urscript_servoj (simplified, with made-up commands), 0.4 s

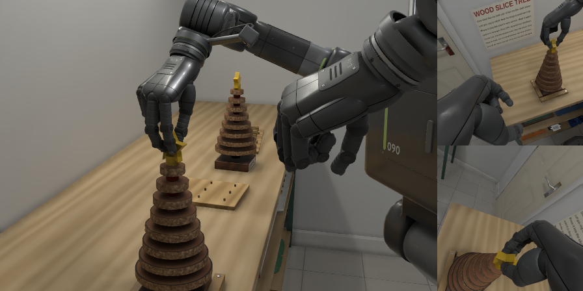R joints 120 41 -97 107 93 -61 32, 479 -77 218, 0 0 -100, 79 61 0, 9, tips 14 35 124, 23 57 126, 7 59 126, -10 41 57, -21 40 52. L joints 89 70 -49 114 110 -80 31, 388 224 272, -18 -36 -91, -89 45 0, 20, tips 15 -22 124, 15 -71 126, 7 -43 74, -10 -40 66, -22 -39 60. Torso joints 264. Base. Camera 637 672 432, -29 -92 -27, -95 30 1
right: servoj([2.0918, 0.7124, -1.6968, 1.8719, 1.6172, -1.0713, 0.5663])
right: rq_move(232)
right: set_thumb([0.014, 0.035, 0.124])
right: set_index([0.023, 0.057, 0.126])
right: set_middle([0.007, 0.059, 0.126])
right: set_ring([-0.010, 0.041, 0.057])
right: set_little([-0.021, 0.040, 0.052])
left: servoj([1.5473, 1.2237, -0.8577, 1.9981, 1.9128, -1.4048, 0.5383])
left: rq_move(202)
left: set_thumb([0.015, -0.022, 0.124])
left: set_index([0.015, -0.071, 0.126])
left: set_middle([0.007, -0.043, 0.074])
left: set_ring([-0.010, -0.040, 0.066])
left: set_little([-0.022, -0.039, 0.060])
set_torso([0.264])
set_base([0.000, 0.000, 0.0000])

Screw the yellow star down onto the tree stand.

right: servoj([2.2204, 0.5130, -1.8113, 1.9082, 1.4216, -1.4147, 1.5375])
right: rq_move(255)
right: set_thumb([0.017, 0.049, 0.119])
right: set_index([0.022, 0.048, 0.123])
right: set_middle([0.006, 0.049, 0.122])
right: set_ring([-0.011, 0.042, 0.056])
right: set_little([-0.022, 0.042, 0.051])
left: servoj([1.5462, 1.2236, -0.8583, 1.9985, 1.9120, -1.4032, 0.5378])
set_torso([0.265])
set_base([0.000, 0.000, -0.0004])
